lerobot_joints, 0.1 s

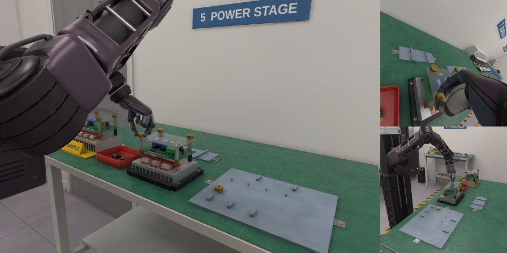R joints 128 -7 -123 102 102 -80 143, 442 48 125, 0 0 -100, 66 -76 0, 14, tips 13 25 104, 20 52 105, 5 51 105, -8 35 47, -18 35 42. Torso joints 564. Base. Camera -59 -476 324, 80 55 -24, 57 -82 2
{"j1.pos": 127.7, "j2.pos": -6.8, "j3.pos": -123.4, "j4.pos": 101.6, "j5.pos": 101.7, "j6.pos": -80.4, "j7.pos": 143.4, "grip.pos": 17, "thumb_x.pos": 13.0, "thumb_y.pos": 25.2, "thumb_z.pos": 104.3, "index_x.pos": 19.5, "index_y.pos": 51.5, "index_z.pos": 105.0, "middle_x.pos": 5.3, "middle_y.pos": 51.5, "middle_z.pos": 105.0, "ring_x.pos": -8.3, "ring_y.pos": 35.1, "ring_z.pos": 47.3, "little_x.pos": -18.4, "little_y.pos": 34.7, "little_z.pos": 42.5, "t1.pos": 564.3, "forward.pos": 0.0, "left.pos": 0.0, "turn_left.pos": 0.0}

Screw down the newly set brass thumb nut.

{"j1.pos": 128.3, "j2.pos": -9.2, "j3.pos": -125.1, "j4.pos": 98.6, "j5.pos": 106.5, "j6.pos": -80.9, "j7.pos": 146.0, "grip.pos": 1, "thumb_x.pos": 14.9, "thumb_y.pos": 39.3, "thumb_z.pos": 99.7, "index_x.pos": 18.6, "index_y.pos": 44.2, "index_z.pos": 102.0, "middle_x.pos": 4.9, "middle_y.pos": 43.7, "middle_z.pos": 101.6, "ring_x.pos": -8.3, "ring_y.pos": 35.6, "ring_z.pos": 46.8, "little_x.pos": -18.0, "little_y.pos": 34.3, "little_z.pos": 42.8, "t1.pos": 565.4, "forward.pos": -0.1, "left.pos": 0.1, "turn_left.pos": 0.0}
